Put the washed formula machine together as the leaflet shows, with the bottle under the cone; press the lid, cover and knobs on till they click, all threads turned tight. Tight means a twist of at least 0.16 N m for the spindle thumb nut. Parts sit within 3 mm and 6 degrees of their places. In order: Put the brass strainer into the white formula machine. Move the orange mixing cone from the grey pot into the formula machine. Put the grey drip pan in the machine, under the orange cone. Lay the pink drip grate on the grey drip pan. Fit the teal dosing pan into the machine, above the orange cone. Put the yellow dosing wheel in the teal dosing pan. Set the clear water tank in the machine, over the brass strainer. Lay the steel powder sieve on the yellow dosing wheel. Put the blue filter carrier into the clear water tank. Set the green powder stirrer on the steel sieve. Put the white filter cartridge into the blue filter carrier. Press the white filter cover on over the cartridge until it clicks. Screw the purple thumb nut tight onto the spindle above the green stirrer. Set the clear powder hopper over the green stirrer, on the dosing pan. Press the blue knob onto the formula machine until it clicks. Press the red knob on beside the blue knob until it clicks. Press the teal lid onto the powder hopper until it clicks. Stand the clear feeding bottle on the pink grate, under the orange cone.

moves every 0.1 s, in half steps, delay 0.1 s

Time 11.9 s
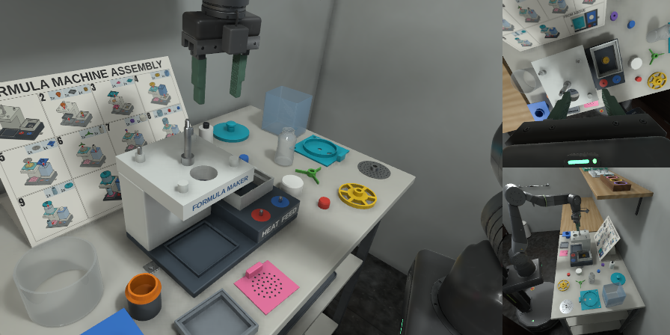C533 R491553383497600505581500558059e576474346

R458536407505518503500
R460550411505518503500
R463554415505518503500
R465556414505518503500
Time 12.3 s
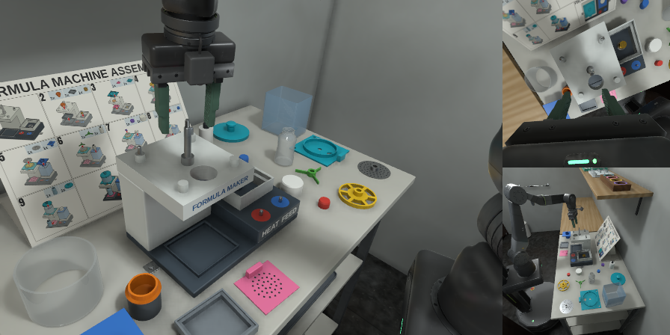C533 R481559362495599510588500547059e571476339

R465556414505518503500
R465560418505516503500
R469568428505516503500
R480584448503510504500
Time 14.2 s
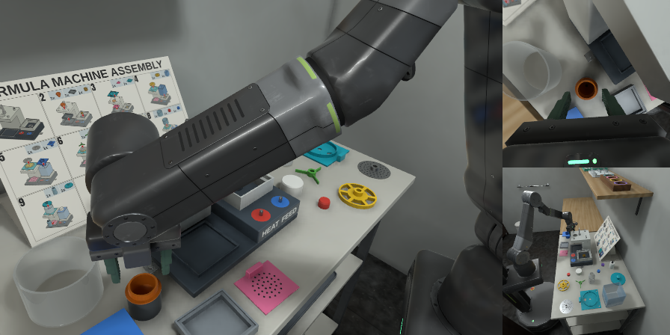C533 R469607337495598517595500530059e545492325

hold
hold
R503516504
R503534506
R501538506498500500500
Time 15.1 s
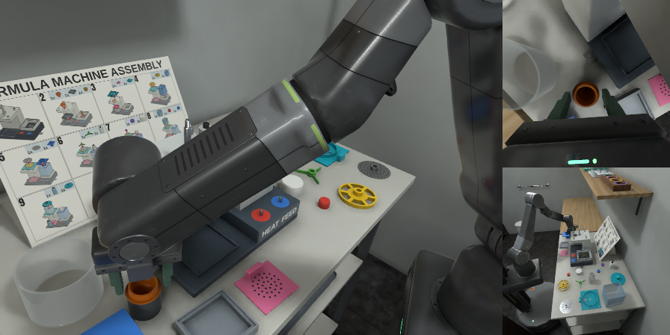C533 R469615338495599516595500530058e541495325

hold
R502500502
hold
R502498502500500500496
hold
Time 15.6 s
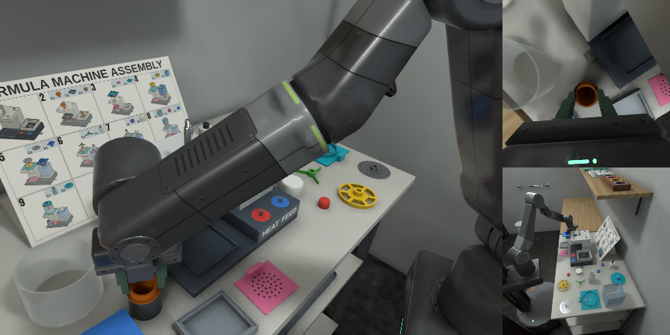C533 R469615338495599516595500530041e541495325

hold
R504476501
R504450501
R502422500
R500406500
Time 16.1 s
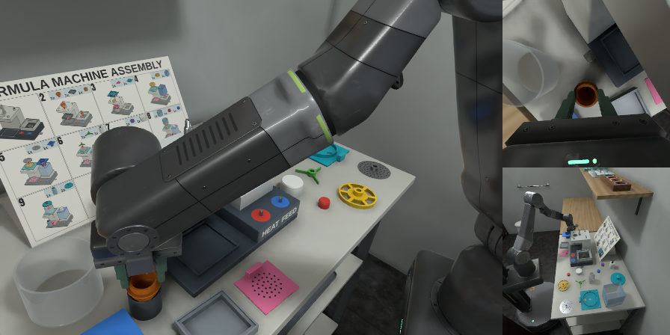C533 R469610338495599516595500530041e543493325

R502396502
R505396503500498500500
R510398511500492500500
R515400520500486500500
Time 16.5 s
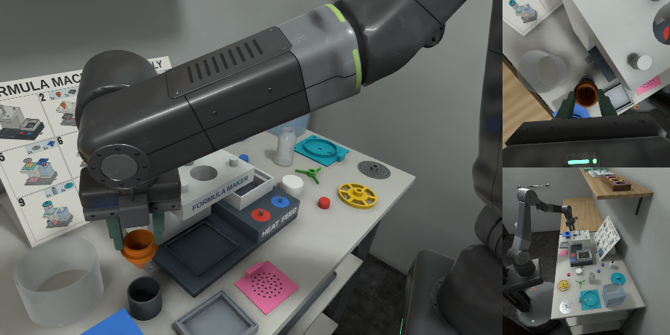C533 R469588338495599516595500531041e553486327

R521402531500478500500
R526408541500470500500
R529412548500468500500
R534418554500468500500
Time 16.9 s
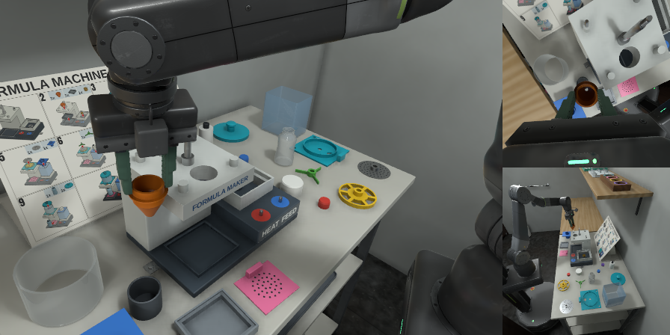C533 R473568344492599515589500546041e565479332

R540434565500468500500
R545452574502468498500
R548476578502470498500
R545498570500474500500
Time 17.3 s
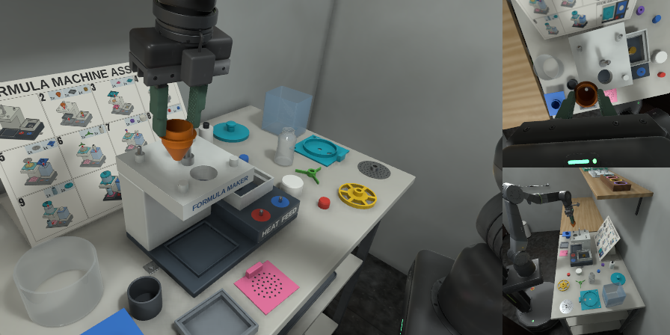C533 R481553358489599513575500566041e577474337

R531526548500484500500
R518548526
R505560509
R502560502
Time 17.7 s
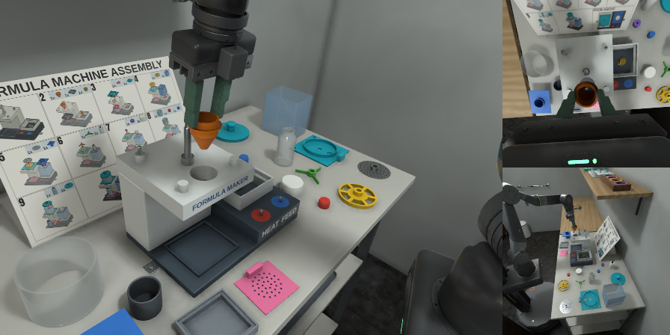C533 R488558369488599511566500575041e581473340

R502552500
R502542500
R502524500
R502508500
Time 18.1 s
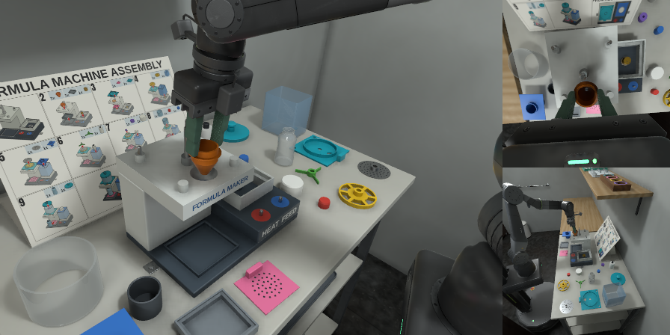C533 R488570369488599511566500575041e577474341

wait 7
R502500500
hold
hold
R502498500
hold
R502502500
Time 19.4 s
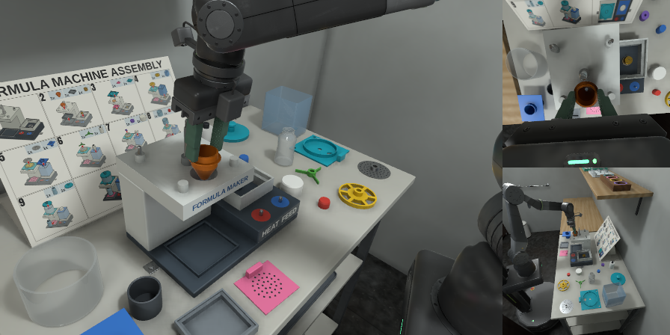C533 R488571369488599511566500575041e576474341

R502510498
R502516498
R502518500
R502518500
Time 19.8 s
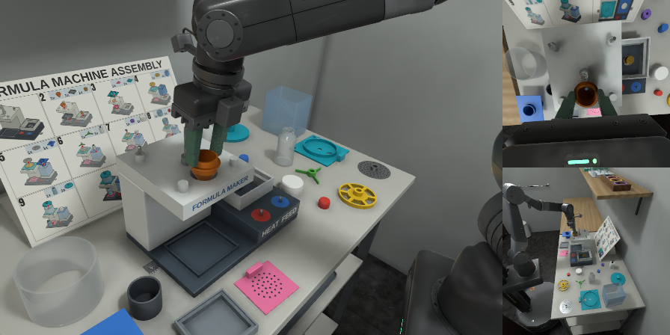C533 R488574368488599511566500575041e575474341

R502518500
R502516500
R502514500
R502508500
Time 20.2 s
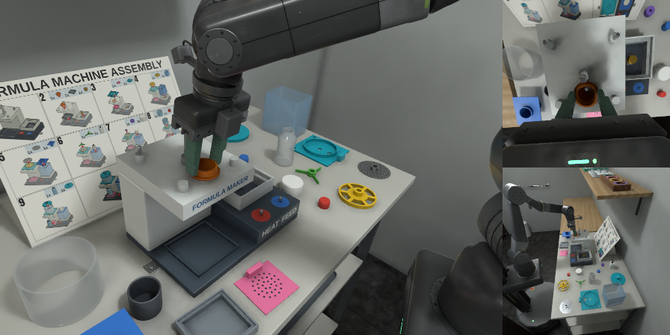C533 R488578368488599511566500575041e573475341

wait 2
R502500500500500500516
hold
R502498500
hold
